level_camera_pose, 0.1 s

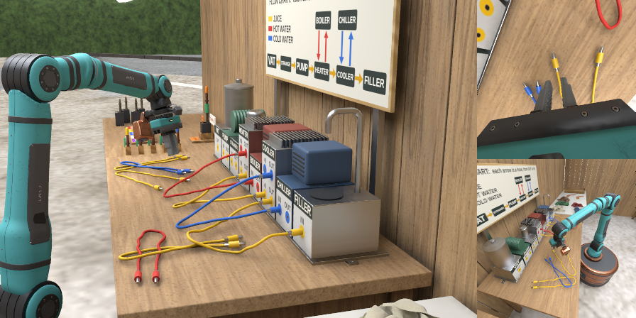R -233 432 1843, 22 96 -15, -54 0 -84, 18. Base. Camera 536, 0 24 97, 100 1 0
R442608711522596485446500416018 B500500500

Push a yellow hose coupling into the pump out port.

R441618712525595484446500416018
